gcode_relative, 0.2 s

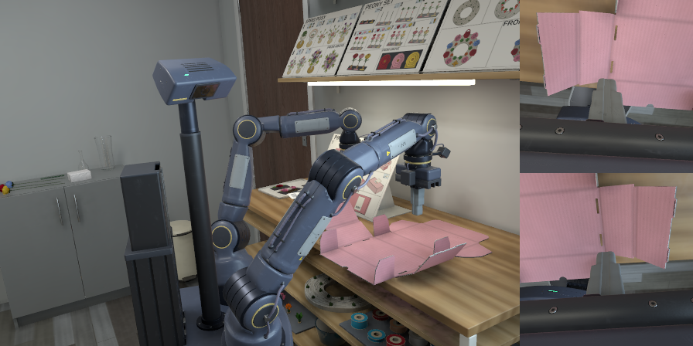R 535 -100 179, -1 0 -100, 28 -96 0, 0. L 460 155 179, 0 0 -100, 28 -96 0, 0. Base. Camera -62 -1096 579, 18 96 -24, 98 -20 -8

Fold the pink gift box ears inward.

T1 G91 G1 X0.0 Y0.0 Z0.0 A0.0 B0.0 C0.0 S0.5
T2 G91 G1 X0.3 Y-1.1 Z1.0
